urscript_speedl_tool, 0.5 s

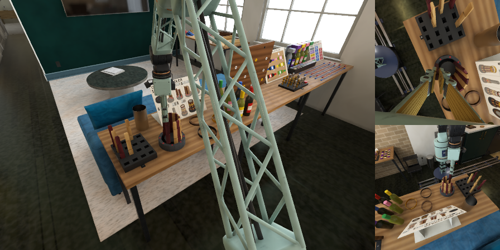R -123 572 844, -1 100 -1, -11 1 99, 8. Base. Camera 810, 0 59 80, 100 0 0

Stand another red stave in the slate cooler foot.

speedl(in_tool([-0.024, 0.021, 0.006, 0.00, 0.00, 0.00]), a=5)
rq_move(255)
set_base([0.000, 0.000, 0.000])
